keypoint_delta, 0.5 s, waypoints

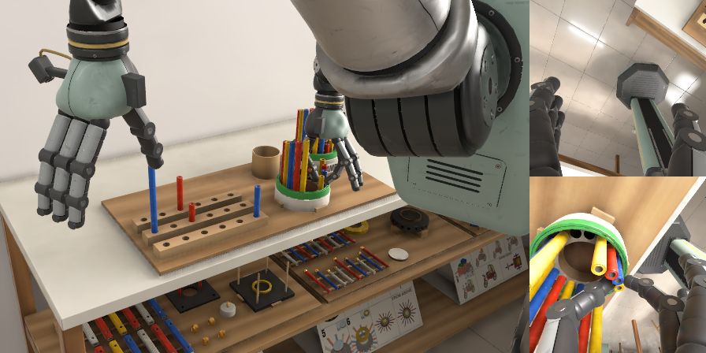R 148 552 1078, -2 98 -21, 91 -7 -40, 10, tips 0 -14 145, 23 77 145, 0 14 147, -23 81 144. L -160 309 572, 0 100 0, 51 0 86, 126, tips 0 76 145, 23 -74 147, 0 -74 147, -23 -74 147. Base. Camera 633, 2 46 89, 100 -5 0

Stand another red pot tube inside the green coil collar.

R500500500489501505511500495t500493500i500519489m500505500r500516489 L500500500 B500500500
